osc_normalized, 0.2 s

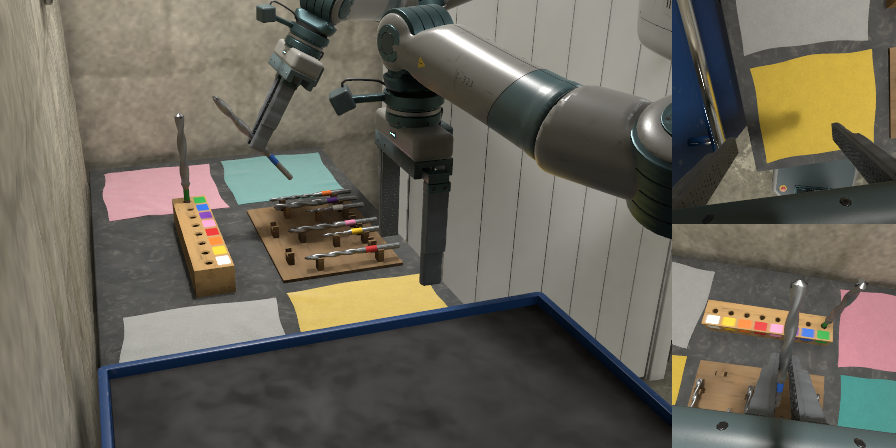R 735 -117 975, 46 12 -88, 25 -97 0, 14. L 531 263 954, 0 0 -100, 25 -97 0, 128. Camera 656 1120 1378, -4 -91 -41, -100 4 -1

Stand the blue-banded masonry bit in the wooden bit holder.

[0.087, -0.068, 0.034, 0.055, -0.204, -0.002, 1.00, -0.001, -0.002, 0.001, 0.000, 0.000, 0.000, -1.00]
